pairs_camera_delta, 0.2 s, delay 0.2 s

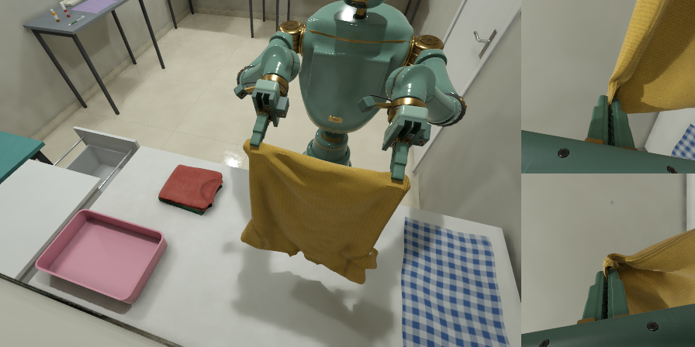R -9 -67 574, -27 92 -29, 14 34 93, 3. L 259 3 511, -28 92 -28, 14 33 93, 3. Base. Camera 964, -3 -62 -78

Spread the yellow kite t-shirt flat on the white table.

R: position x=-9 y=-16 z=-58 rotation rx=-0.1 ry=-0.1 rz=+0.0 grip=-2 | L: position x=-10 y=-16 z=-58 rotation rx=-0.1 ry=-0.1 rz=+0.0 grip=-1
